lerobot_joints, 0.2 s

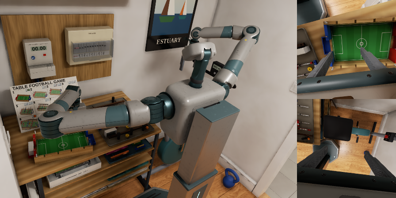R joints -15 130 22 117 127 -76 35, 461 -386 1251, 0 0 -100, 0 -100 0, 128. L joints 72 75 -82 113 82 -85 33, 482 468 960, -3 1 -100, 9 100 1, 95. Torso joints 790. Base. Camera -569 806 1903, 65 -54 -53, -57 -81 14
{"right_j1.pos": -14.9, "right_j2.pos": 130.5, "right_j3.pos": 22.0, "right_j4.pos": 116.8, "right_j5.pos": 126.7, "right_j6.pos": -75.6, "right_j7.pos": 35.3, "right_grip.pos": 100, "left_j1.pos": 71.8, "left_j2.pos": 75.3, "left_j3.pos": -82.0, "left_j4.pos": 113.5, "left_j5.pos": 82.3, "left_j6.pos": -84.5, "left_j7.pos": 33.2, "left_grip.pos": 75, "t1.pos": 790.0, "forward.pos": 0.0, "left.pos": 0.0, "turn_left.pos": 0.0}

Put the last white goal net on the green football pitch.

{"right_j1.pos": -14.8, "right_j2.pos": 130.4, "right_j3.pos": 22.0, "right_j4.pos": 116.8, "right_j5.pos": 126.6, "right_j6.pos": -75.5, "right_j7.pos": 35.3, "right_grip.pos": 100, "left_j1.pos": 71.6, "left_j2.pos": 69.8, "left_j3.pos": -83.6, "left_j4.pos": 121.8, "left_j5.pos": 79.6, "left_j6.pos": -84.4, "left_j7.pos": 48.5, "left_grip.pos": 75, "t1.pos": 790.4, "forward.pos": 0.0, "left.pos": 0.1, "turn_left.pos": 0.0}
